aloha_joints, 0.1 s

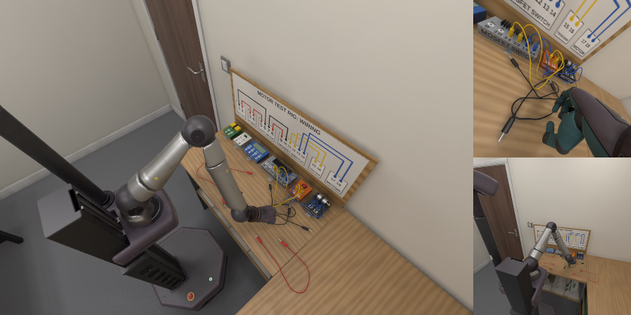R joints 14 56 -32 112 -52 -39 49, 455 -270 880, 0 -2 -100, 96 -29 0, 10, tips 18 29 107, 18 65 108, 6 44 74, -10 40 66, -22 39 59. Torso joints 778. Base. Camera 174 -523 1862, 33 50 -80, 78 -62 -7
[0.242, 0.979, -0.564, 1.962, -0.909, -0.674, 0.849, 0.10, 0.018, 0.029, 0.107, 0.018, 0.065, 0.108, 0.006, 0.044, 0.074, -0.010, 0.040, 0.066, -0.022, 0.039, 0.059, 0.778, 0.000, 0.000, 0.000]

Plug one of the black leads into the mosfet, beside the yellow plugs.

[0.234, 0.962, -0.444, 1.899, -0.862, -0.567, 1.082, 0.10, 0.018, 0.029, 0.107, 0.017, 0.064, 0.108, 0.006, 0.044, 0.074, -0.010, 0.040, 0.066, -0.021, 0.039, 0.059, 0.777, 0.000, 0.000, 0.000]
